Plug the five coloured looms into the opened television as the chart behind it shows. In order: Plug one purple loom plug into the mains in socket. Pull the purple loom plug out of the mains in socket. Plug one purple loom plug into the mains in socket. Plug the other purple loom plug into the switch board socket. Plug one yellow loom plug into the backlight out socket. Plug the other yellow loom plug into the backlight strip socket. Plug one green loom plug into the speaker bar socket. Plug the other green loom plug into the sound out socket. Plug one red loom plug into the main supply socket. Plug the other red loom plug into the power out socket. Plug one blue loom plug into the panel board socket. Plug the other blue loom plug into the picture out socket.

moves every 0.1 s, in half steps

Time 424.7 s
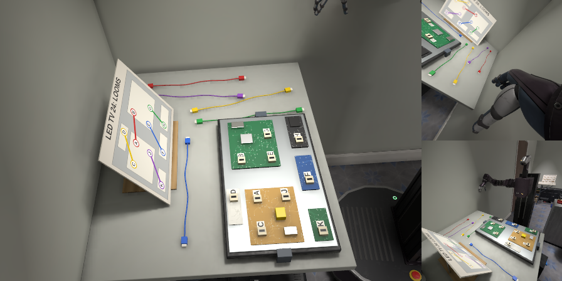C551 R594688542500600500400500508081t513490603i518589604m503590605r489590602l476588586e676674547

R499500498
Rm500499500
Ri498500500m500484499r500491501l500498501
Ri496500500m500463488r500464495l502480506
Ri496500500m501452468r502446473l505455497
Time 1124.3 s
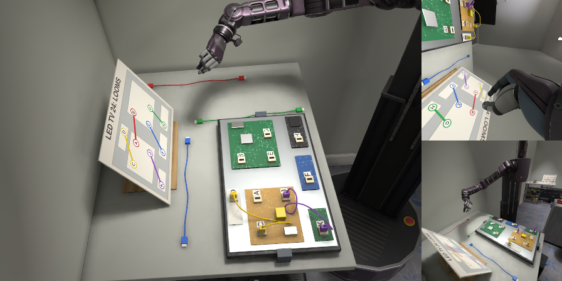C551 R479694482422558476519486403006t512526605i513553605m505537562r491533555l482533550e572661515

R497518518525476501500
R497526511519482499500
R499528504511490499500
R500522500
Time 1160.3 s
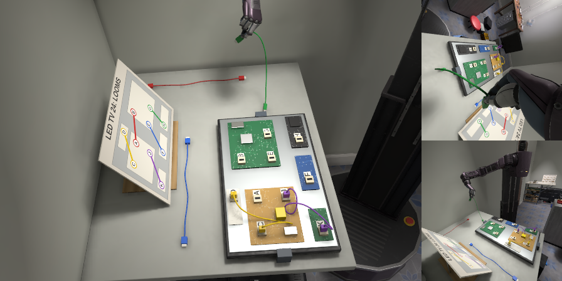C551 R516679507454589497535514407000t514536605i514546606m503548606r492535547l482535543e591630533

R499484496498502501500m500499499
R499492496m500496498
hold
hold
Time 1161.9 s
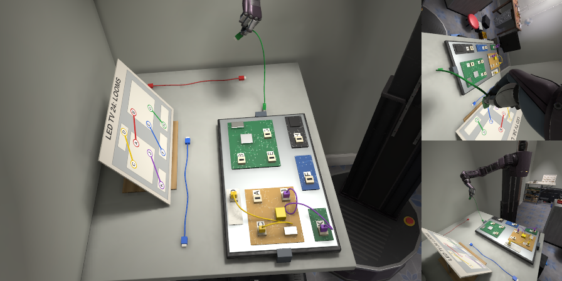C551 R515677507453588496534513407000t514536605i515546606m504548606r492535547l482535543e591630533

hold
hold
hold
hold
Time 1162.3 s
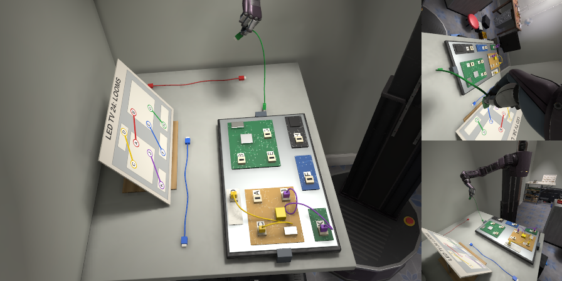C551 R515677507453588496534513407000t514536605i515546606m504548606r492535547l482535543e591630533

hold
hold
hold
hold
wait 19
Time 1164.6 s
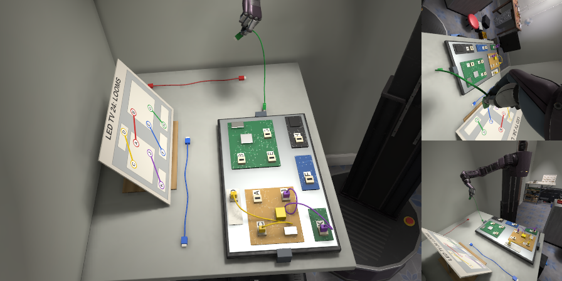C551 R515677507453588496534513407000t514536605i515546606m504548606r492535547l482535543e591630533

hold
hold
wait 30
Rm500496498
Rm500493496
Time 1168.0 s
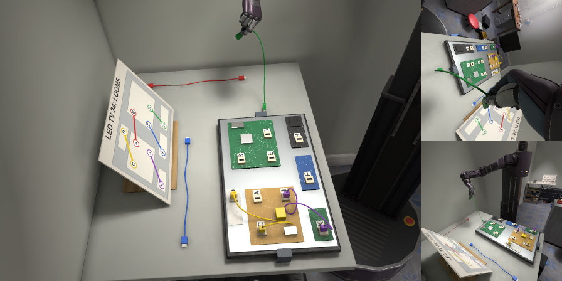C551 R515677507453588496534513407000t514536605i515546606m504548606r492535547l482535543e591630533

hold
hold
Rm500498499
hold
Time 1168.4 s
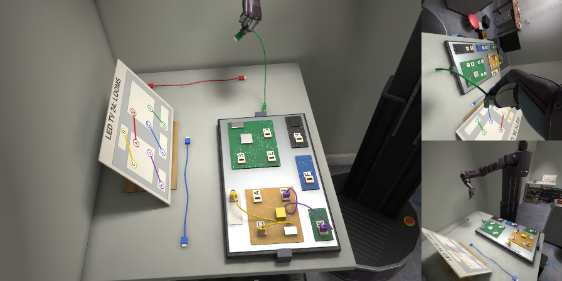C551 R515677507453588496534513407000t514536605i514546606m504541602r492535547l482535543e591630533

hold
hold
hold
R502494501501500502500
R505486504503498505500
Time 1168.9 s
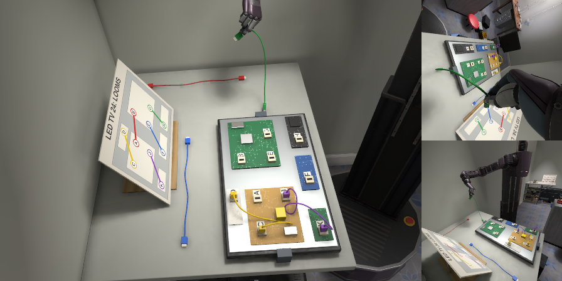C551 R515677507453588496534514407000t514536605i514546606m504541602r492535547l482535543e591630533

R510474509502496507500e514504502
R513464512503496509500e518504503
R514462515503496509500e520508502
R514462517503494509500e516502503
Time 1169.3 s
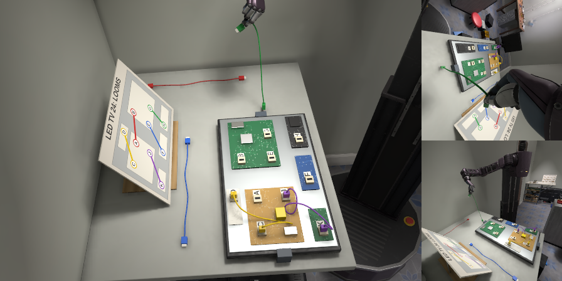C551 R517671510448585496535518408000t514536605i514546606m504541602r492535547l482535543e595631534

R509470511504496507500e512502502
R507480506503498505500
hold
hold
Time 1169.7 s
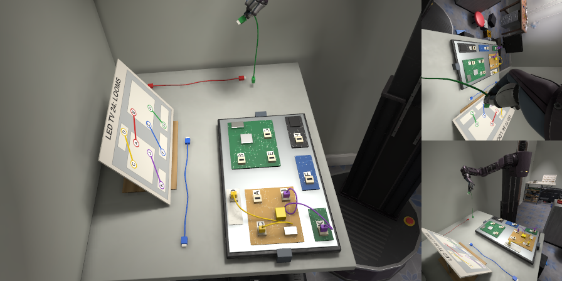C551 R519666512444583496536521409000t514536605i514546606m504541602r492535547l482535543e597631534

hold
hold
hold
hold
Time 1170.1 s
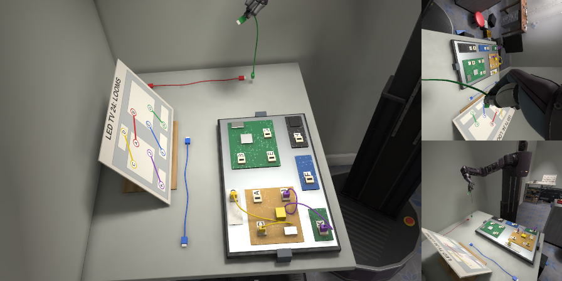C551 R519666512445583496536520409000t514536605i514546606m504541602r492535547l482535543e597631534

hold
hold
hold
hold
